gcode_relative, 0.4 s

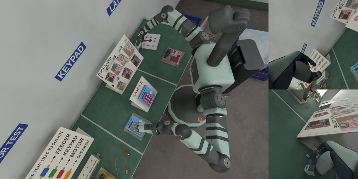R 526 -403 18, 0 0 -100, 72 70 0, 10, tips 15 23 90, 15 55 92, 6 36 63, -8 34 55. L 492 351 284, 49 15 -86, -86 20 -46, 11, tips 13 -23 104, 12 -56 105, 5 -36 62, -8 -34 55. Base. Camera 368 422 1093, 18 -36 -91, -98 -1 -19

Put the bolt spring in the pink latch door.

T1 G91 G1 X1.8 Y5.8 Z-7.6 A0.0 B0.1 C-2.0 S9.7
T2 G91 G1 X0.0 Y0.0 Z0.0 A0.0 B0.0 C0.0 S10.5
